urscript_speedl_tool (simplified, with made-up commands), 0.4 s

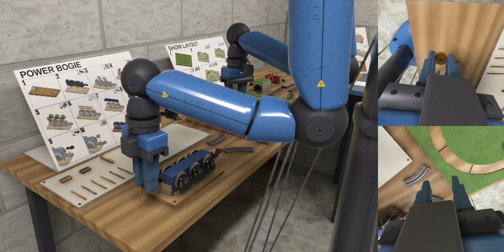R 157 343 1062, 0 100 0, 88 0 47, 40. L -89 370 596, 0 100 0, -69 0 73, 23. Base. Camera 460, 0 37 93, 100 0 0

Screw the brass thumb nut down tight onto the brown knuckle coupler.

right: speedl(in_tool([0.000, -0.001, 0.000, 0.00, 0.00, 0.00]), a=5)
right: rq_move(147)
left: speedl(in_tool([-0.207, 0.044, -0.036, -0.01, 0.00, -0.31]), a=5)
left: rq_move(219)
set_base([0.000, 0.000, 0.000])
